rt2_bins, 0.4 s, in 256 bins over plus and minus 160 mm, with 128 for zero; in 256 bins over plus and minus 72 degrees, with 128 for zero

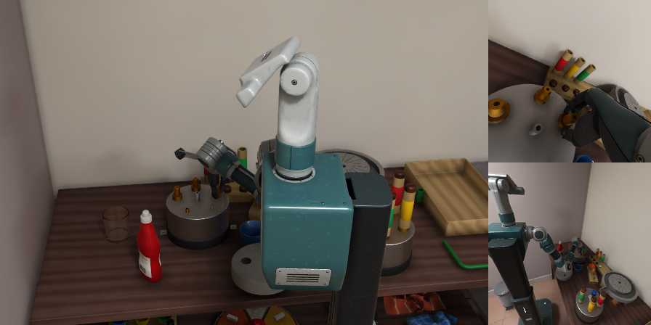R 238 -610 950, 1 0 -100, -22 -98 -1, 22, tips 13 27 124, 24 65 125, 6 64 124, -10 42 56, -22 42 51. Base. Camera 128 1001 2010, 1 -86 -51, -100 -2 1

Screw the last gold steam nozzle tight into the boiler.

0 129 128 128 128 128 97 231 125 113 132 129 135 129 128 133 129 128 127 128 128 128 128 128 128 128
